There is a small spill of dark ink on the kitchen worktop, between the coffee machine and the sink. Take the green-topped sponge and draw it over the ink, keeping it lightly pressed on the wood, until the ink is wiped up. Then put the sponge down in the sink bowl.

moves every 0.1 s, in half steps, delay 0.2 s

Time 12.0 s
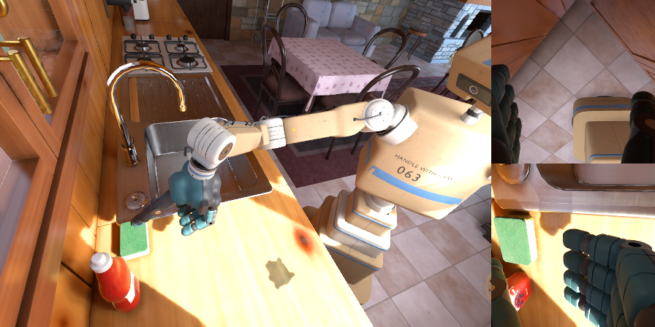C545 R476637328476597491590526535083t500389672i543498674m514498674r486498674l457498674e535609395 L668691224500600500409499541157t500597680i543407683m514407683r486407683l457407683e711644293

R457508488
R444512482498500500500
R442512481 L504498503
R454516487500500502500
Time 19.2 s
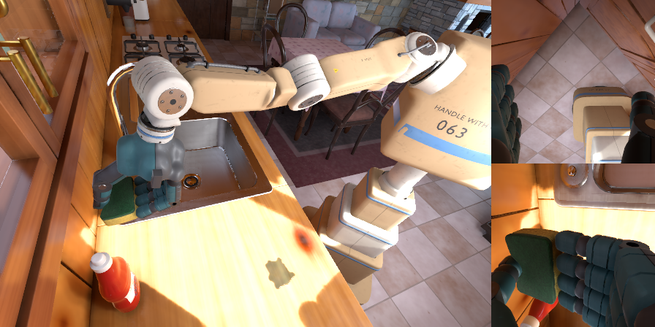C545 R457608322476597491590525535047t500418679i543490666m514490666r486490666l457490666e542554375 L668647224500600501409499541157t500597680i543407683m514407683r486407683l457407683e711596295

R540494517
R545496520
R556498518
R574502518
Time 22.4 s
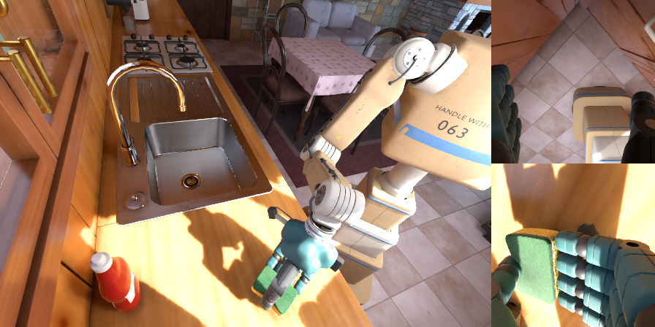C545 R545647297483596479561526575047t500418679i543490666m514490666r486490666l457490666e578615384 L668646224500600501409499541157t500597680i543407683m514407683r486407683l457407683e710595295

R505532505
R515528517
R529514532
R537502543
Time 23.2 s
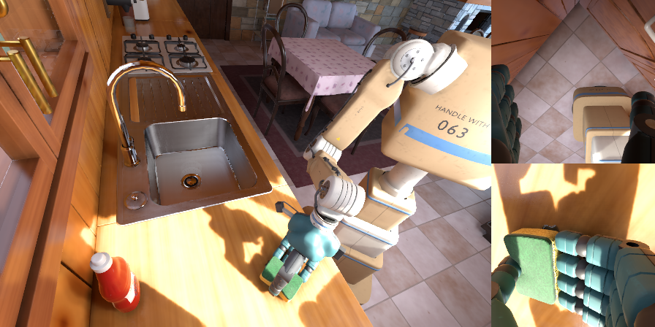C545 R552653307483596479561527574047t500417679i543490666m514490666r486490666l457490666e584622393 L668646224500600501409499541157t500597680i543407683m514407683r486407683l457407683e710595295

R538498548
R526498545
R507498538
R484500519
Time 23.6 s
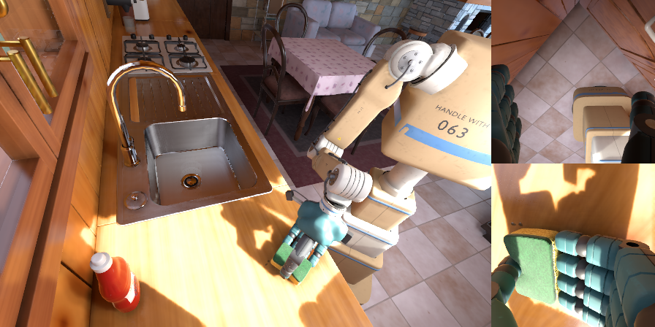C545 R560653317483596479561527574047t500417679i543490666m514490666r486490666l457490666e591627401 L668646224500600501409499541157t500597680i543407683m514407683r486407683l457407683e710595295

R470500499
R462498477
R463496461
R464496455
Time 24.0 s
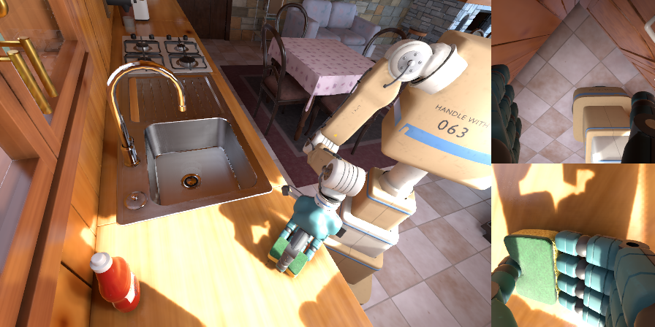C545 R556653320483596480561526575047t500417679i543490667m514490667r486490667l457490667e587626405 L668646224499600501409499541157t500597680i543407683m514407683r486407683l457407683e710595295

R464496455
R463496457
R465496457
R467496459
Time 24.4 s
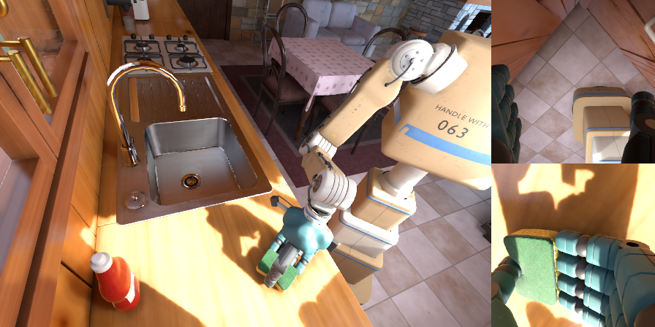C545 R548653309484597480561526575047t500417679i543490667m514490667r486490667l457490667e581621397 L668646224500600500409499541157t500597680i543407683m514407683r486407683l457407683e710595295

R472496464
R483496481
hold
hold
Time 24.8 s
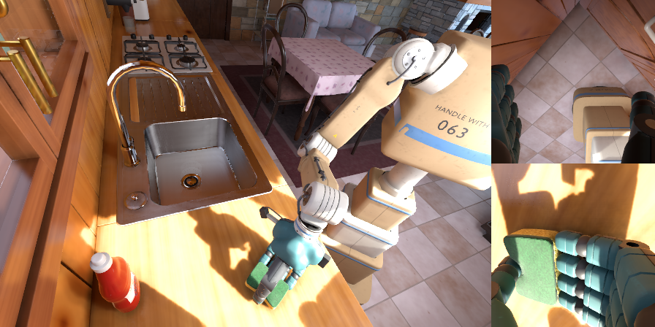C545 R541653301484597480561526575047t500417679i543490667m514490667r486490667l457490667e577616389 L668646224500600500409499541157t500597680i543407683m514407683r486407683l457407683e710595295

hold
hold
R495474515
R488452534
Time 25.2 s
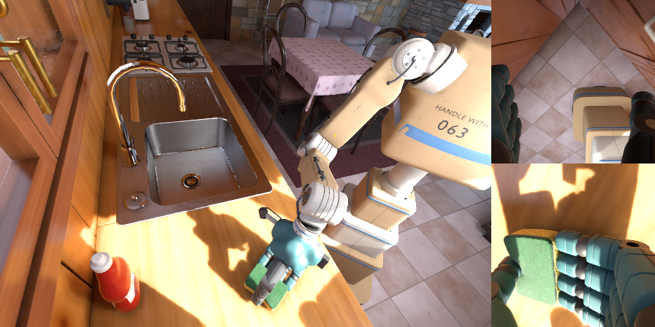C545 R541653301483596480561526575047t500417679i543490667m514490667r486490667l457490667e576616389 L668646224500600501409499541157t500597680i543407683m514407683r486407683l457407683e710595295

R478448555502502500500
R471456572504506499500
R466470585507508497500
R461484592509508498500
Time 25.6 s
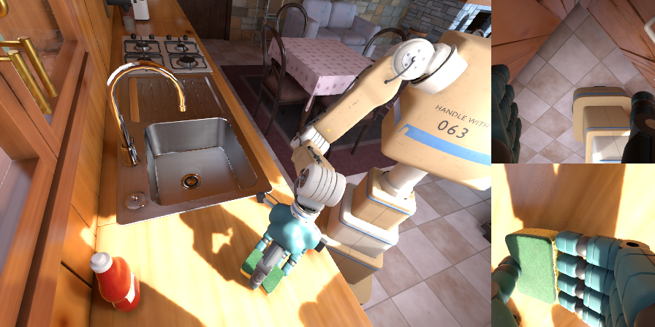C545 R537645309483597481562526574047t500417679i543490667m514490667r486490667l457490667e570614394 L668646224500600501409499541157t500597680i543407683m514407683r486407683l457407683e710595295

R460490596508510499500
R460490596508510499500
R462490597509510498500
R462490595509510498500
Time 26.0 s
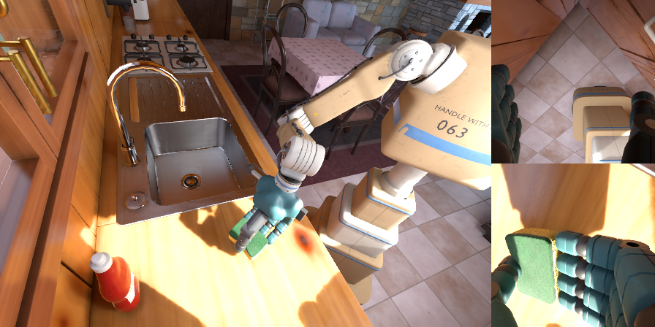C545 R528642329482598487567521571047t500417679i543490667m514490667r486490667l457490667e559607411 L668646224500600501409499541157t500597680i543407683m514407683r486407683l457407683e710595295

R460490596508510499500
R460490596508510499500
R460490594509510498500
R460490596509510498500
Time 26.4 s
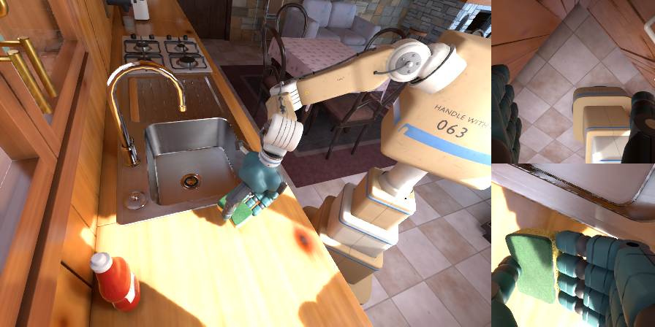C545 R518641350483598494573517567047t500417679i543490667m514490667r486490667l457490667e549594431 L668646224500600501409499541157t500597680i543407683m514407683r486407683l457407683e710595295

R462490597508510499500
R462488597508510499500
R460488596508510499500
R460488596508510499500
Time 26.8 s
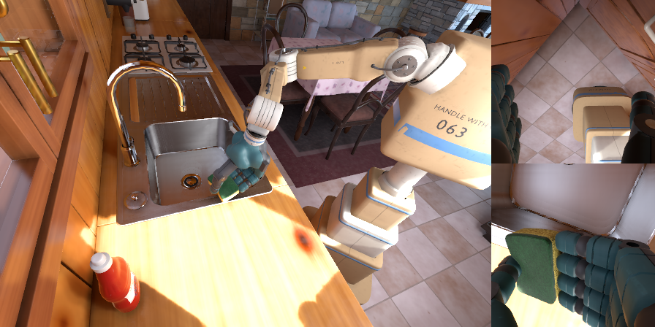C545 R509639371484599502578512562047t500417679i543490667m514490667r486490667l457490667e544573448 L668646224500600501409499541157t500597680i543407683m514407683r486407683l457407683e710595295

R462488597508510499500
R464486595508510499500
R471486582508508499500
R479488561506506499500
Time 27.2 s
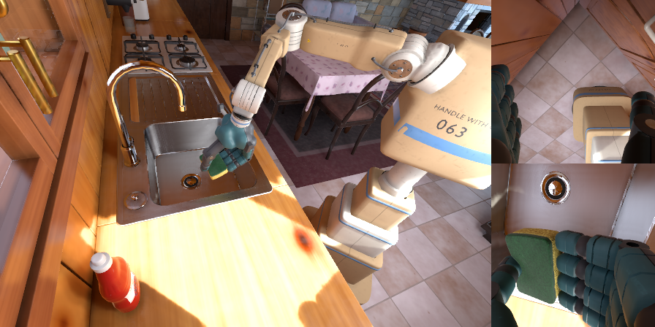C545 R500638391485598509582507556047t500417679i543490667m514490667r486490667l457490667e543548456 L668646224500600501409499541157t500597680i543407683m514407683r486407683l457407683e710595295

R492490535
hold
hold
hold
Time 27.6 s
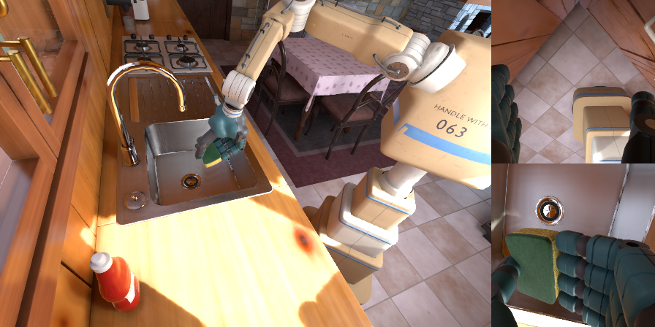C545 R495638401486598513584505553047t500417679i543490667m514490667r486490667l457490667e544532455 L668646224500600501409499541157t500597680i543407683m514407683r486407683l457407683e710595295

R505492505500500502500
R505496505
R499520504495500503500
R493550503491498504500
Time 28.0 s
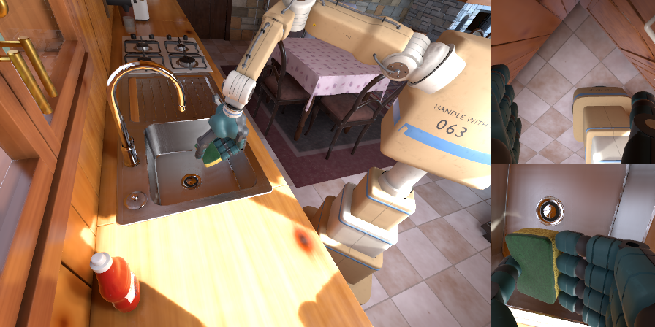C545 R495638401485598513584505553047t500417679i543490667m514490667r486490667l457490667e544531454 L668646224500600500409499541157t500597680i543407683m514407683r486407683l457407683e710595295

R489574502489498504500
R486586499487498506500
R484592497486496508500
R485590495486496510500
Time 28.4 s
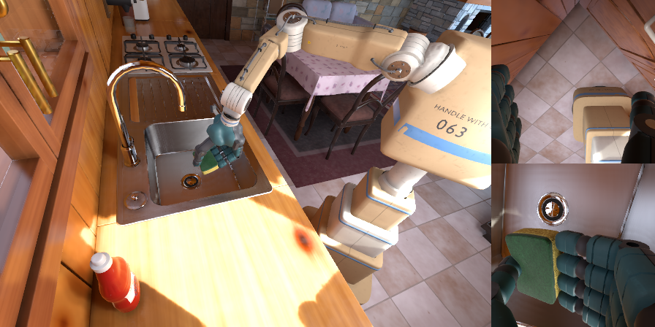C545 R492651401483598507584511554047t500417679i543490667m514490667r486490667l457490667e545549460 L668646224500600500409499541157t500597680i543407683m514407683r486407683l457407683e710595295

R485590495486498510500
R484590497486498508500
R484588497486496508500
R484586499488496508500
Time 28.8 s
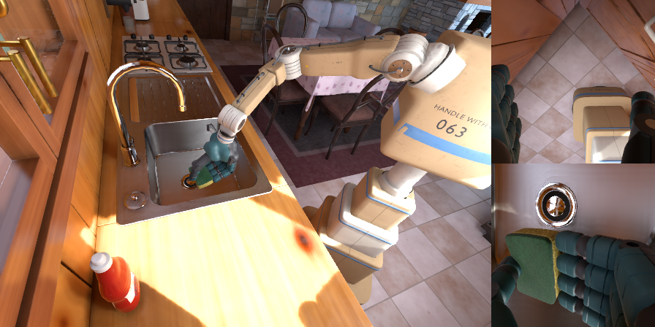C545 R488672399479598496582520554047t500417679i543490667m514490667r486490667l457490667e552574462 L668646224500600500409499541157t500597680i543407683m514407683r486407683l457407683e710595295

R490568500491498506500
R496548499
R498536502497500504500
R500530502
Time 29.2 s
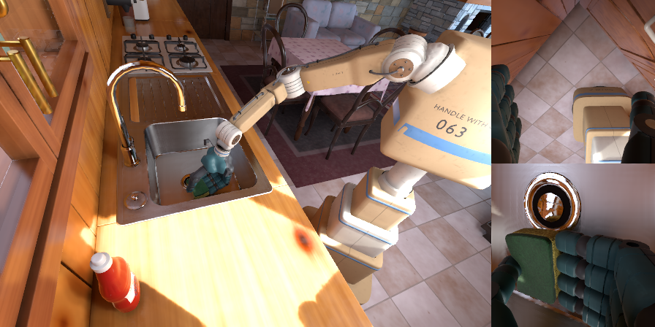C545 R485689399476596488580527554047t500417679i543490667m514490667r486490667l457490667e558591457 L668646224500600500409499541157t500597680i543407683m514407683r486407683l457407683e710595295

R502516502
hold
hold
hold
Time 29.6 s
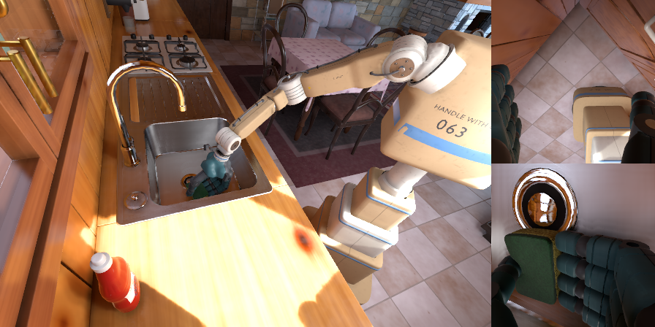C545 R484695399475596487579528554047t500417679i543490667m514490667r486490667l457490667e560596454 L668646224500600500409499541157t500597680i543407683m514407683r486407683l457407683e710595295

Rt500504504i500501502m500501502r500501502l500501502
Rt500505505
Ri500501501m500501501r500501501l500501501
Rt500504503
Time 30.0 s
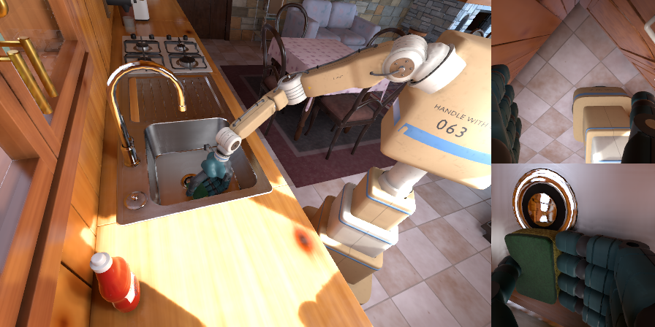C545 R484695399475596487579528554049t500417680i543491668m514491668r486491668l457491668e560596454 L668646224500600500409499541157t500597680i543407683m514407683r486407683l457407683e710595295

Rt500500502
Rt500498501
Rt500498501
Rt500496500
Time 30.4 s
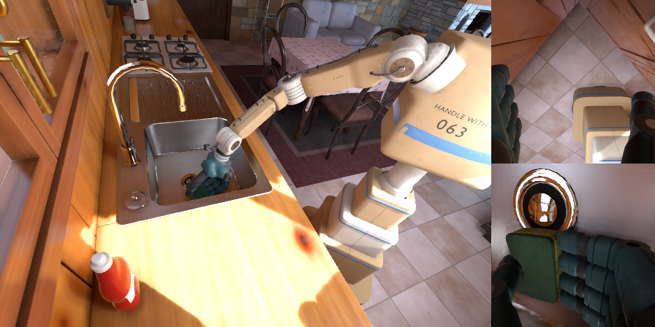C545 R484695399475596487579528554052t500415682i543492668m514492668r486492668l457492668e560596454 L668646224500600501409499541157t500597680i543407683m514407683r486407683l457407683e710595295

Rt500496500
Rt500495499
Rt500494498
Rt500493497
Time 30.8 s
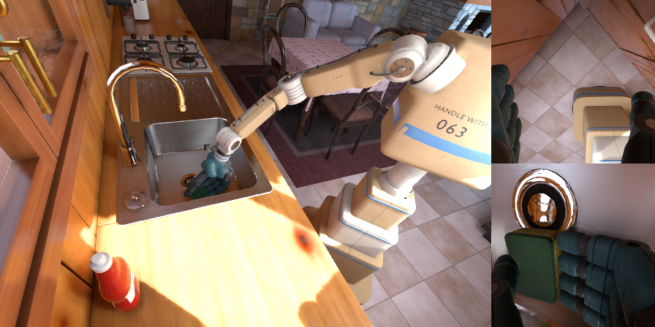C545 R484695399475596487579528554058t500408681i543492668m514492668r486492668l457492668e560596454 L668646224500600501409499541157t500597680i543407683m514407683r486407683l457407683e710595295

Rt500493497
Rt500493497
Rt500494497
R502490500t500494497
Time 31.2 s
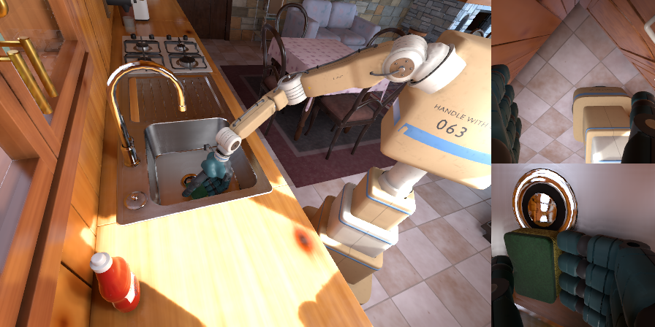C545 R484695399475596487579528554066t500400678i543492668m514492668r486492668l457492668e560596454 L668646224500600501409499541157t500597680i543407683m514407683r486407683l457407683e710595295

R506470503
R507446505
R511430506504500499500
R513422504507502495500
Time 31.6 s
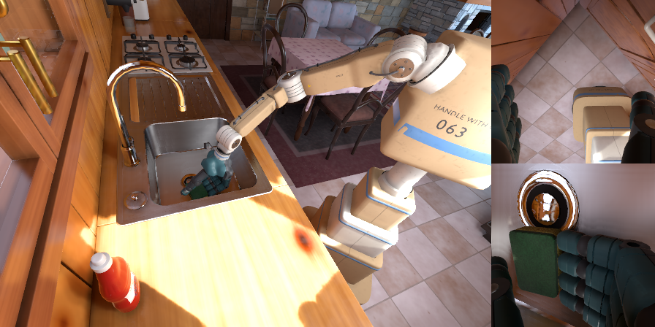C545 R485691399475596487579528554072t500394675i543492668m514492668r486492668l457492668e560594456 L668646224500600501409499541157t500597680i543407683m514407683r486407683l457407683e710595295

R518410503511504494500
R520400504514504492500
R518394503516502491500
R517394505516502491500
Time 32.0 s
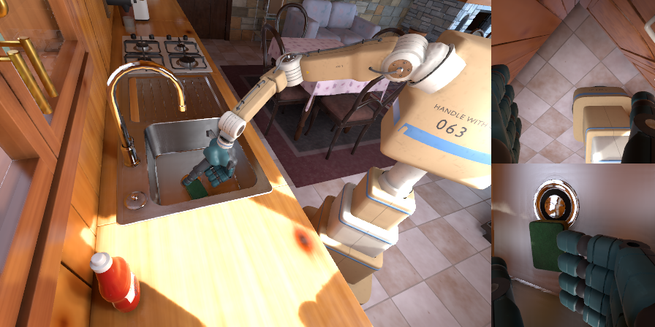C545 R488674400477597494581523554072t500394675i543492668m514492668r486492668l457492668e555581462 L668646224500600501409499541157t500597680i543407683m514407683r486407683l457407683e710595295

R519394506516502491500
R519394506516504491500
R519394506516504491500
R519398508516502491500
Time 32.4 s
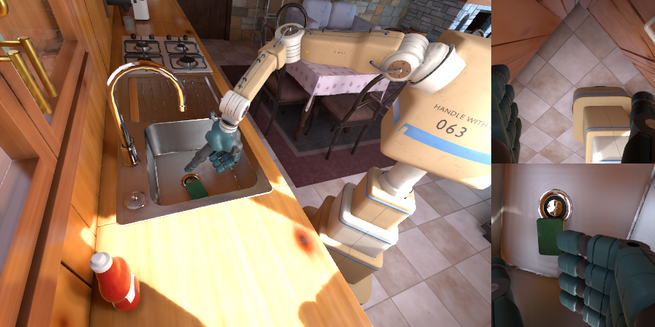C545 R492652400483598506583511555072t500394675i543492668m514492668r486492668l457492668e547559461 L668646224500600501409499541157t500597680i543407683m514407683r486407683l457407683e710595295

R515414507512502492500
R513436508509502494500
R509462508
hold
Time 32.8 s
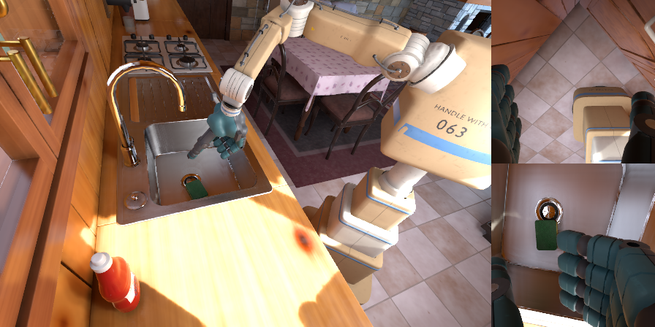C545 R495634401488598516585501553072t500394675i543492668m514492668r486492668l457492668e543536455 L668646224500600501409499541157t500597680i543407683m514407683r486407683l457407683e710595295

R505492507
hold
hold
hold
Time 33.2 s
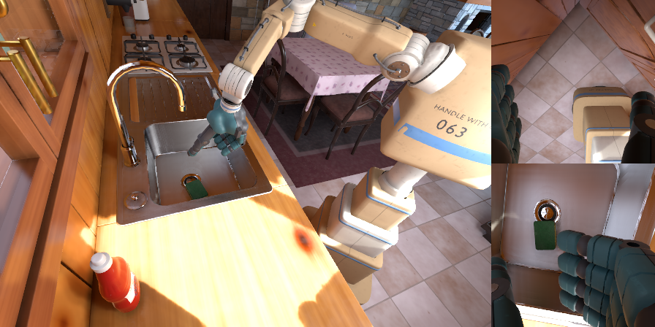C545 R495631401489598518585499553072t500394675i543492668m514492668r486492668l457492668e543532453 L668646224500600500409499541157t500597680i543407683m514407683r486407683l457407683e710595295

hold
hold
hold
hold
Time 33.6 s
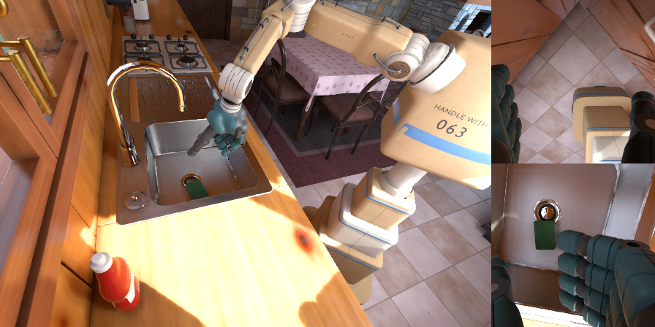C545 R495631401489598518585499553072t500394675i543492668m514492668r486492668l457492668e543532453 L668646224500600501409499541157t500597680i543407683m514407683r486407683l457407683e710595295

hold
hold
hold
hold
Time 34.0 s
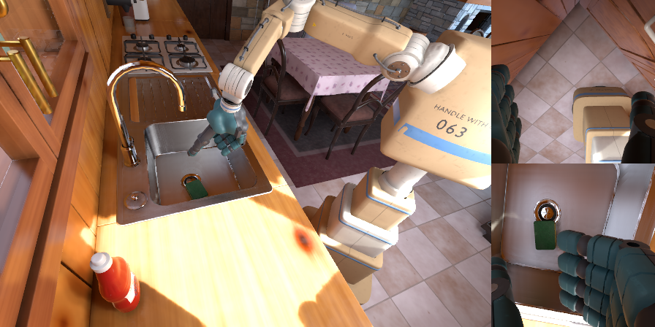C545 R495631401489598518585499553072t500394675i543492668m514492668r486492668l457492668e543532453 L668646224500600501409499541157t500597680i543407683m514407683r486407683l457407683e710595295

hold
hold
hold
hold
